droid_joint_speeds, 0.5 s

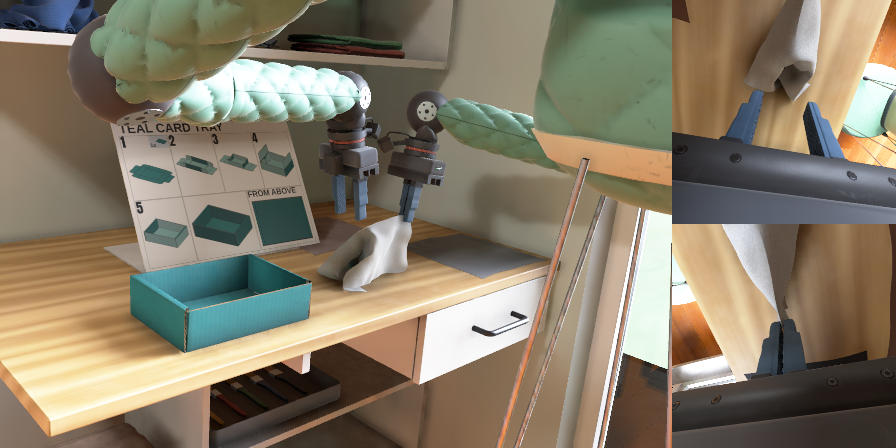R joints 9 47 -17 110 55 -94 -54, 633 -409 917, 3 16 -99, 99 -16 0, 2. L joints 63 7 -88 89 66 -79 -17, 656 -255 944, -3 -15 -99, -99 15 1, 45. Torso joints 885. Base. Camera -83 670 1221, 62 -74 -25, -75 -65 7

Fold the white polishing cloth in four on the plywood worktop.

[-0.08, 0.02, 0.04, -0.09, 0.00, 0.10, -0.11, 1.00, 0.00, 0.00, 0.00, 0.00, 0.00, 0.00, 0.00, 0.59, 0.000, 0.000, 0.000, 0.000]
